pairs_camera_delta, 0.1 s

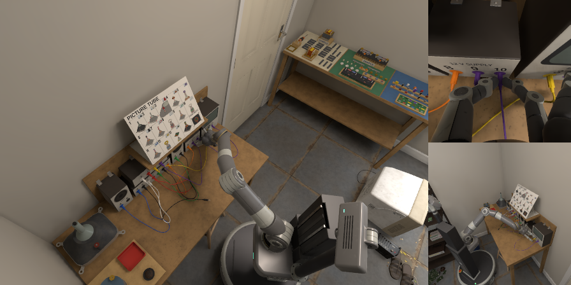R -99 -17 1754, -56 7 83, 64 -59 49, 4, tips 0 -14 174, 30 126 156, 0 14 177, -30 126 155. Camera 1460, 7 -59 -81

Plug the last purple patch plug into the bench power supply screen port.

position x=-4 y=-2 z=+0 rotation rx=+0.4 ry=-0.7 rz=+0.0 grip=+17 thumb thumb_x=+0 thumb_y=-14 thumb_z=+2 index index_x=+0 index_y=-1 index_z=+1 middle middle_x=+0 middle_y=+11 middle_z=+1 ring ring_x=+0 ring_y=-2 ring_z=+2
